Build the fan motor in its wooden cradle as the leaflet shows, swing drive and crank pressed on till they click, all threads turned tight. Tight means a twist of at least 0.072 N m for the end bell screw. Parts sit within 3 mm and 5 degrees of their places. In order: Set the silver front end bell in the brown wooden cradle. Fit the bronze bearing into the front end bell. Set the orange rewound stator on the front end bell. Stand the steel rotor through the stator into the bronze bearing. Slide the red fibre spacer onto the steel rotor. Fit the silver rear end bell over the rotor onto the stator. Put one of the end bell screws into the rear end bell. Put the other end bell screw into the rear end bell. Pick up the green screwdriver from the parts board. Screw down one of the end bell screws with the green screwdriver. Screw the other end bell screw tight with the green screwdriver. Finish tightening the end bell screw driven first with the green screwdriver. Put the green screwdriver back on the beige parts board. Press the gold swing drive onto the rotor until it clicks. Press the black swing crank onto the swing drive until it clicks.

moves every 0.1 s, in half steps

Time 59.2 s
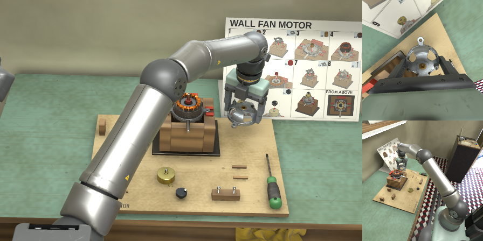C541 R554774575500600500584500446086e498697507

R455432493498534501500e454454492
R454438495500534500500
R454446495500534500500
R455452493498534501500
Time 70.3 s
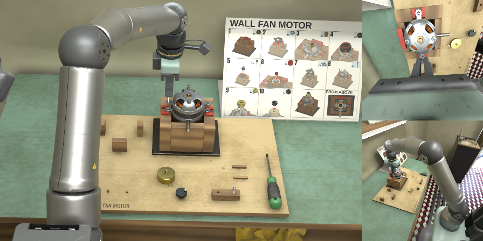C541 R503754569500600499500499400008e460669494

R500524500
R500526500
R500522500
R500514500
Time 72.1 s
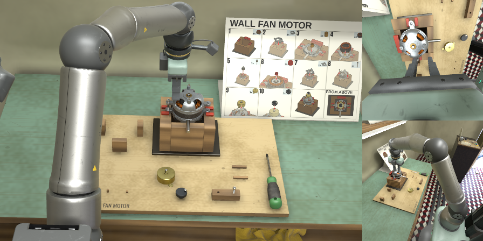C541 R509749562500600500500500400028e461666490

R558484425
R556512427
R554534431
R553546432
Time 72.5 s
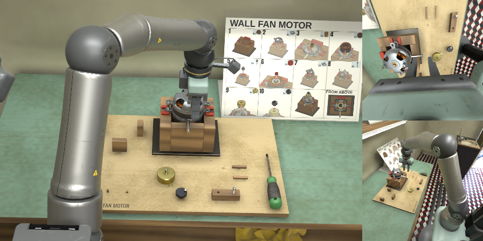C541 R521753546500600500500500400028e465662482

R551546433500498500500
R551548433
R552550435
R552550435
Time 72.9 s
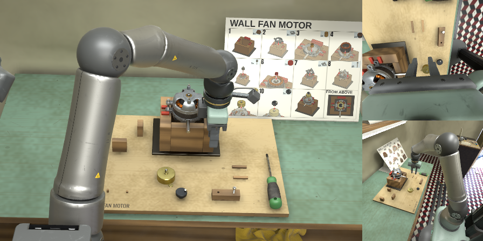C541 R531763533500600500501500400028e471661481

R551548433
R551548433
R548546436
R537542451
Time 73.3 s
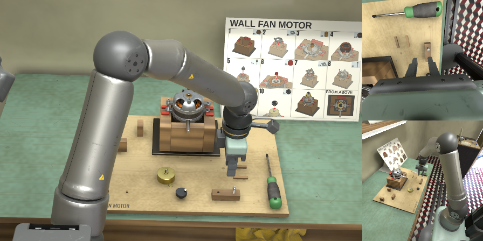C541 R543774517499600500501500400028e478663481

R526536465
R516528481
R506518492
R502508499
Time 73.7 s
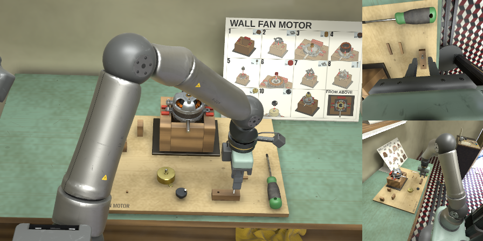C541 R546780513500600500501500400028e482665482

hold
hold
R498512501
R496524501
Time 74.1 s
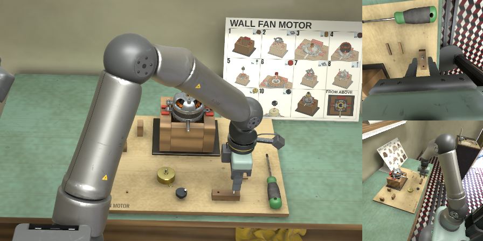C541 R546781513500600500501500400028e483666483

R498526501
R500520500
R500510500
R500504500
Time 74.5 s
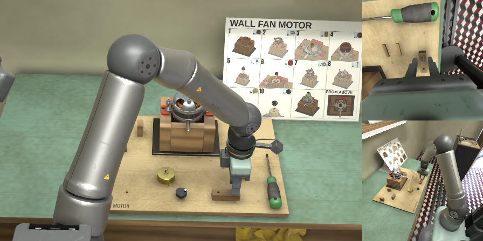C541 R546785513500600500501500400028e484667485

hold
R500500500500500500472
hold
hold
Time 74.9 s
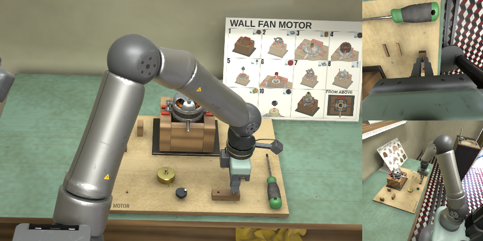C541 R546785513500600500501500400008e484667485

hold
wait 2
R500476500
R498450507
R490438535
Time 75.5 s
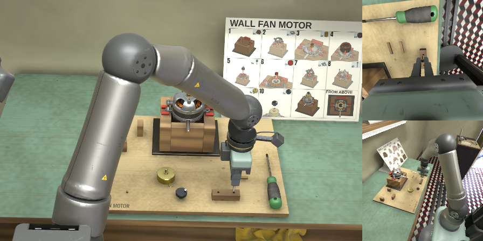C541 R546780514500600500501500400008e482665482

R483438564
R476444580
R474448587
R474452590500502500500
